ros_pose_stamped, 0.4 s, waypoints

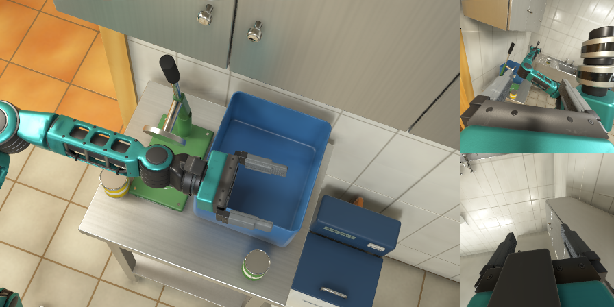R 379 -741 457, 6 -99 8, 100 6 -4, 94. L 261 66 572, 14 -98 -10, -98 -16 12, 94. Camera 68 -705 1340, 38 6 -92, 33 -94 7
right_pose: {position: {x: 0.3786, y: -0.7413, z: 0.4574}, orientation: {x: 0.455, y: 0.504, z: -0.513, w: 0.525}}
right_gripper: {position: 0.0940}
left_pose: {position: {x: 0.2610, y: 0.0662, z: 0.5718}, orientation: {x: 0.587, y: -0.450, z: 0.483, w: 0.468}}
left_gripper: {position: 0.0940}

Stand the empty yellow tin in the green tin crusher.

right_pose: {position: {x: 0.3849, y: -0.7281, z: 0.4524}, orientation: {x: 0.234, y: 0.599, z: -0.550, w: 0.532}}
left_pose: {position: {x: 0.2611, y: 0.0661, z: 0.5717}, orientation: {x: 0.587, y: -0.450, z: 0.483, w: 0.469}}
